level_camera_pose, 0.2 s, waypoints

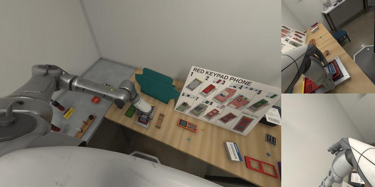R 578 124 192, 23 23 95, 97 3 -24, 104, tips 9 -10 133, 25 112 135, 7 113 135, -11 113 131. L 18 625 265, -1 100 -7, -92 2 39, 14, tips 16 -31 122, 17 -74 124, 7 -47 73, -11 -45 65. Base. Head 15 54. Camera 1450, 0 81 59, 100 0 0
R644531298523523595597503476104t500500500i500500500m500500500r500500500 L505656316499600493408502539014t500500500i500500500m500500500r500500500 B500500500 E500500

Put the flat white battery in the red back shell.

L505657316499600492408502539000t501497500i500503499m500499499r500500499
